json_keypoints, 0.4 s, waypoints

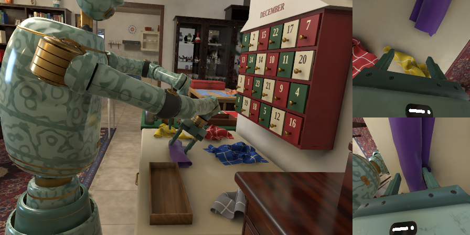R 478 62 781, -55 -1 -84, 84 1 -55, 57. L 504 243 818, 0 -1 -100, -100 1 0, 84. Base. Camera 342 -908 1118, 12 97 -21, 99 -11 6
{"right": {"points": [544.1, 63.6, 881.2, 446.1, 61.4, 801.9, 510.7, 62.3, 759.6]}, "left": {"points": [503.7, 244.4, 937.7, 452.2, 243.4, 817.5, 556.1, 242.5, 817.8]}, "base": [0.0, 0.0, 0.000]}

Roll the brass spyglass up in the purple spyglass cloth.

{"right": {"points": [524.6, 63.3, 891.3, 433.8, 61.6, 799.3, 522.5, 62.4, 762.0]}, "left": {"points": [505.8, 244.5, 937.6, 452.8, 243.7, 818.0, 556.7, 242.9, 817.2]}, "base": [0.0, -0.1, 0.000]}
